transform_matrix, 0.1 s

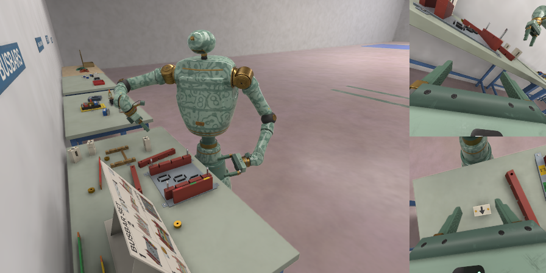R 323 -288 1003, -40 32 -86, 62 79 0, 76. L 327 206 826, 58 -81 -7, -76 -57 33, 110. Base. Camera 1362 511 1532, -84 -33 -43, -36 93 -2
right matrix: -0.675 0.617 -0.404 0.323 0.528 0.787 0.320 -0.288 0.516 0.003 -0.857 1.003; gripper: 0.076
left matrix: 0.304 -0.756 0.580 0.327 0.136 -0.568 -0.812 0.206 0.943 0.326 -0.070 0.826; gripper: 0.110
base: 0.000 0.000 0.000

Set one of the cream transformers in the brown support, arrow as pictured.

right matrix: -0.672 0.620 -0.404 0.326 0.531 0.784 0.322 -0.287 0.516 0.002 -0.857 0.982
left matrix: 0.305 -0.755 0.580 0.327 0.137 -0.568 -0.811 0.206 0.942 0.327 -0.070 0.826
